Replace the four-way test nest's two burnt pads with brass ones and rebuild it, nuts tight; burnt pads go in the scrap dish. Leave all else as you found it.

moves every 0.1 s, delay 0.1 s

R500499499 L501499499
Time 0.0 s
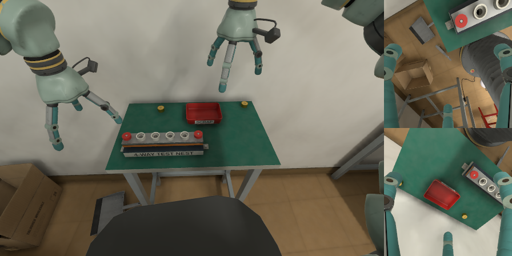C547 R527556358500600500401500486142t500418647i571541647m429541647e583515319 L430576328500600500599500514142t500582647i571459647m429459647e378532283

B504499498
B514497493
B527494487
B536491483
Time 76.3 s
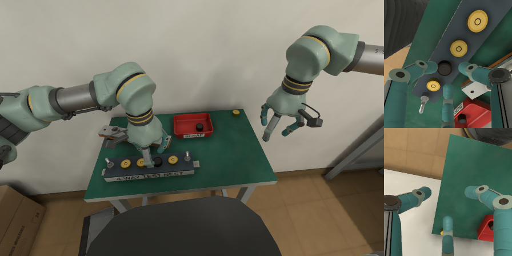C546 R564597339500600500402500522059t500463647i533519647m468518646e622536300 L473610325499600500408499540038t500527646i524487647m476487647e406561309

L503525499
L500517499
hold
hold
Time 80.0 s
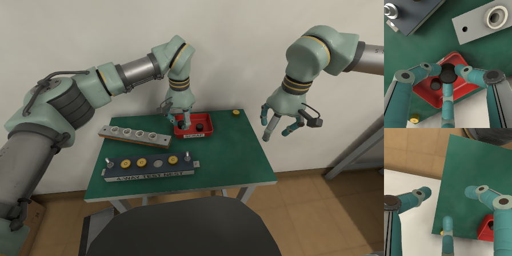C546 R564597338500600500402500522059t500463647i533519647m468518646e622536299 L494607360499600499400499503024t500520646i517490646m483490646e438556318

L511515521
L504513509501497500500
hold
hold
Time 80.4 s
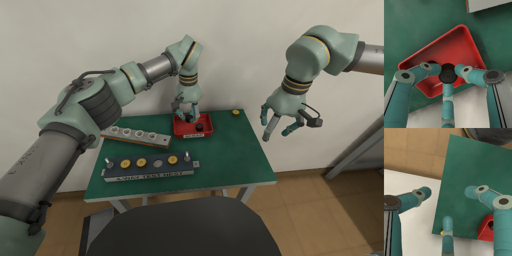C546 R563597338500600500402500522059t500463647i533519647m468518646e622536299 L499611369500600499400500493024t500520646i517490646m483490646e450557318

L500500498
L500499498501500500500
hold
hold
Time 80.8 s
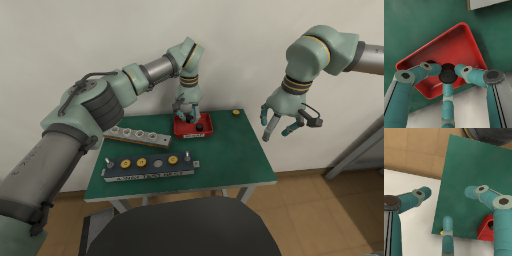C546 R564597338500600500402500522059t500463647i533519647m468518646e622536300 L500612370500600500400500492024t500520646i517490646m483490646e451557318

hold
L499506499
L498514499
L498522499t500484492i480512488
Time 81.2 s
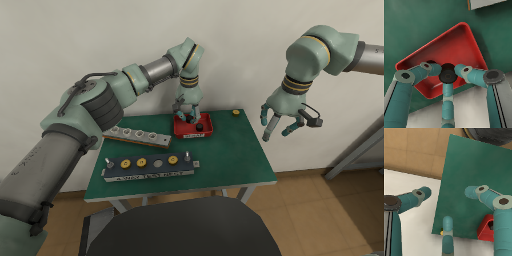C546 R563597338500600500402500522059t500463647i533519647m468518646e622536300 L500613370500600500400500492024t500520646i517490646m483490646e451558318

L499524498
L499522498
L499517498
L499511498
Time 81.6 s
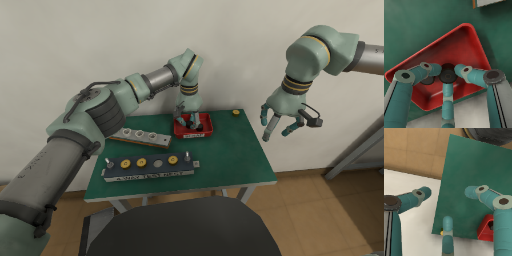C546 R563597338500600500402500522059t500463647i533519647m468518646e622536299 L499620370500600500400500492024t500520646i517490646m483490646e451562318

hold
hold
hold
hold
hold
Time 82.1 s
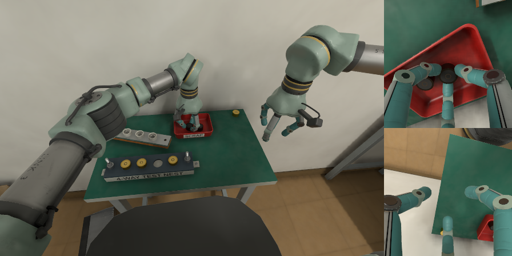C546 R563597338500600500402500522059t500463647i533519647m468518646e622536299 L499622370500600500400500492024t500520646i517490646m483490646e451564318

hold
hold
L499497498
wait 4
R499498499500498500500t500506500i495498500m507496500 L499499499500498500500t500491496i490507495m510506495
R499498499500497500500m509495500 L499499499500496500500t500500499i499500500m501500500
Rt500506500i495497500m504498500 Lt500502500i501499500m499499500
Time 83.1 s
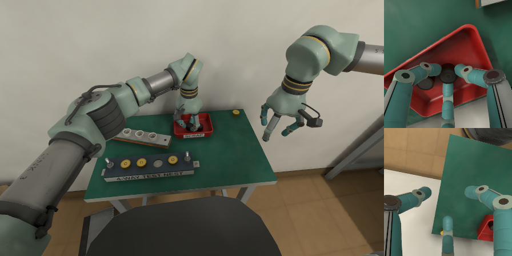C546 R563597338500600500402500521057t500464647i533518647m469518646e622536300 L499622370500600500400500492024t500520646i518490646m483490646e450564318

R499499499500497500500t500506500i495497500m504498500 L500497498t500503500i502499500m498499500
R498500504501497500500i495497500 L500487498t500503500i503498499m497499499
R496501510501494500500t500503499i496498499m505497499 L497476497t500504500i504498500m496498500
R494503519502491500500t500501500i498499500m501500500 L486465490m496498500
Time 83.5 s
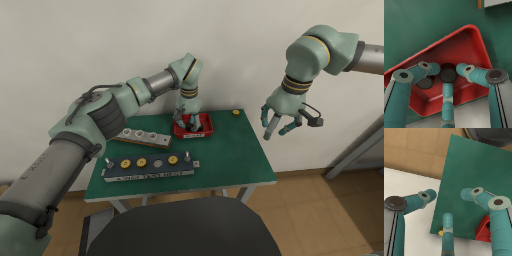C546 R563597339499600500402499518041t500472647i525515647m475514646e622536300 L500621370500600500401500489031t500524646i521488646m480489646e450562318

R492505526503488499500 L472461482500501500500i502498501e462484500
R490507533503486499500e482497518 L456465474i501499500
R489507537504484499500 L444471467i501499500
R489508540504483500500 L438477463500501500500t500501501
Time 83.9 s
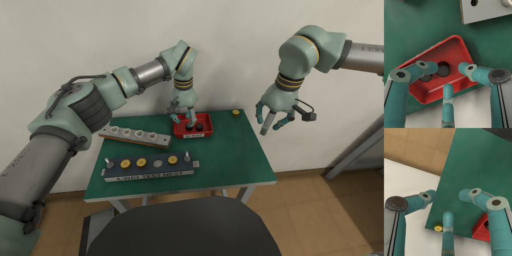C546 R561599346500600502400500508039t500473647i524514647m476514646e618536303 L493611366500600500401500490037t500527646i523487647m477487646e441559318

R489508541504483500500 L435480461499502500500
R489509541504483500500 L435481461
R489509541504483499500 L435482460
R489508541504482499500 L435482461
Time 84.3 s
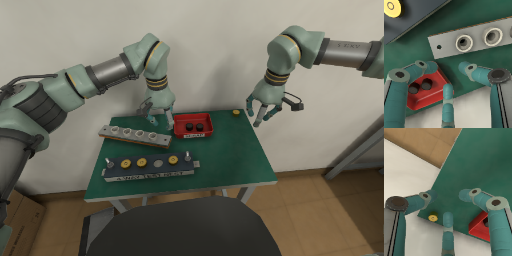C546 R558602360499600506401500487039t500473647i524514647m476514646e611536311 L472604354500600501400500491039t500528647i524486647m477487646e413556312

R488508541505482498500 L435482460
R488508541505481498500 L435482461
R489508541505481498500 L435482461
R489508541504481498500 L435482461
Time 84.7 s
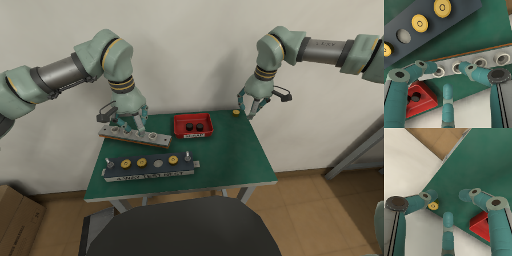C546 R555605373499600510405502468039t500473647i524514647m476514646e603538317 L453599342500600500400500492039t500528647i524486647m477487646e393553301

R489509540504482498500 L436482461
R489512537504483498500 L437483461
R491516532504485499500 L440487463
R494518523503489499500 L453498471
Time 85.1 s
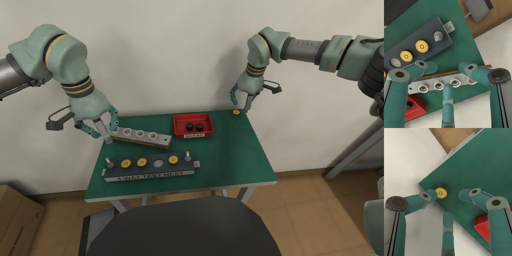C546 R552608386499599513413505451039t500473647i524514647m476514646e594541323 L433594331500600500400500492039t500528647i524486647m477487646e377550286

R497518513 L469509480
R499513505 L485512489
R500508501 L494509495
hold
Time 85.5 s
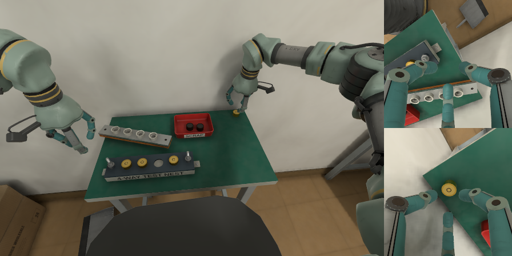C546 R551613391499599514417507445039t500473647i524514647m476514646e592544325 L423595325500600500400500492039t500528647i524486647m477487646e372551279

hold
hold
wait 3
R501498499 L502499500
R502498499
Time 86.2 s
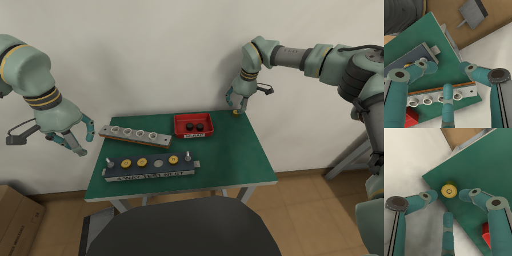C546 R551614391499599515417507445039t500473647i524514647m476514646e592544325 L423597325500600500400500492039t500528647i524486647m477487646e372552279

hold
hold
hold
hold
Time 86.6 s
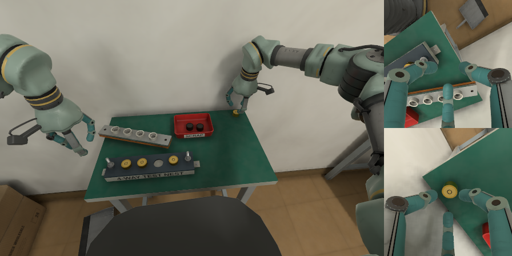C546 R551614391499599515417507445039t500473647i524514647m476514646e592544324 L423597325500600500400500492039t500528647i524486647m477487646e372552279

R501508499500498500500
R501517500500496500500
R501524500
R501525500
R500518499
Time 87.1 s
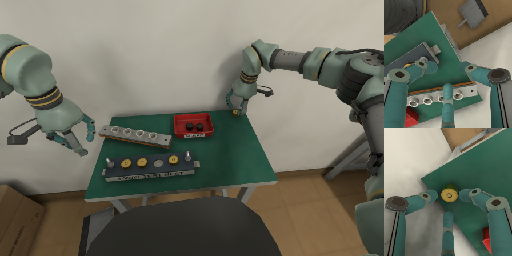C546 R551619391498599514419507442039t500473647i524514647m476514646e592548325 L423597325500600500400500492039t500528647i524486647m477487646e372552279

hold
hold
hold
R501499499
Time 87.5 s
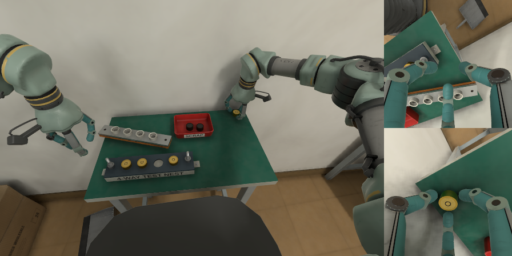C546 R551623391498599515419507442039t500473647i524514647m476514646e592550325 L423597325500600500400500492039t500528647i524486647m477487646e372552279

hold
Rt500505500i496498500m503498500
Ri495497500m504498500
Rt500506500i495497500m504498500
Rt500506500i495497500m504498500
Rt500505500i495497500m504497500
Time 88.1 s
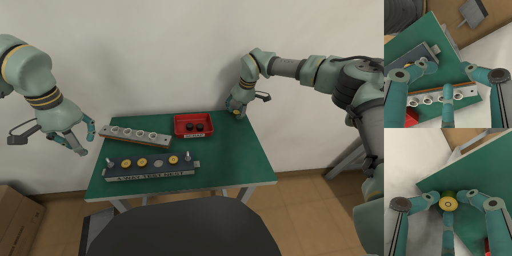C546 R551623391498599515419507442030t500478647i520512647m479512646e592550325 L423597325500600500400500492039t500528647i524486647m477487646e372552279

Rt500500499i499499499m504497500
Rt500507497i491495496m507495497
Rt500513494i483490491m515491492
R500497499t500514494
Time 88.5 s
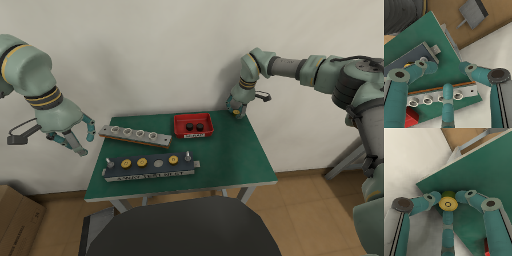C546 R552623391498599515419507442026t500480647i518510647m481510647e592550325 L423597325500600500400500492039t500528647i524486647m477487646e372552279

R500487499m515492492
R500474499
R500456499
R500441498
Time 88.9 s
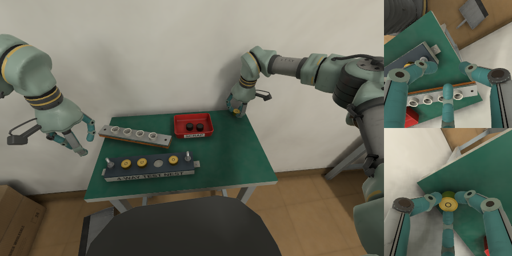C546 R551621391498599515419507442024t500481646i518510647m482511646e592548325 L423597325500600500400500492039t500528647i524486647m477487646e372552279

R500430498
R498425496t500513494i483490491m515491491
R491426491t500515493i481489489m518490490
R482432482t500516492i479488488m519489489
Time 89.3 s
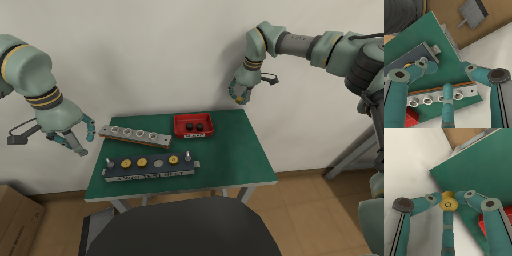C546 R551602391498599515419507442024t500481646i518510647m482510646e592538323 L423597325500600500400500492039t500528647i524486647m477487646e372552279

R468447470500499499500t500517492i478487487m520489488
R457464460e490472495
R448480453
R445491450
